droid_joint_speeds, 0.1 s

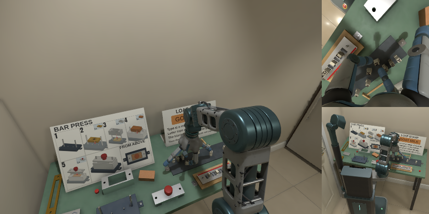R joints 80 -66 10 116 0 54 -8, 407 -248 843, -1 0 -100, 99 -12 -1, 28, tips 0 -23 158, 124 0 138, 0 23 158, -124 0 138. Torso joints 480. Base. Camera 19 120 1474, 74 -41 -53, -48 -88 0

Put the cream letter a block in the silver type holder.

[-0.43, 0.05, 0.20, -0.27, 0.00, 0.07, 0.38, 0.83, 0.000, 0.000, 0.000, 0.000, 0.000, 0.000, 0.000, 0.000, 0.000, 0.000, 0.000, 0.000, 0.000, 0.000, 0.000, 0.00]
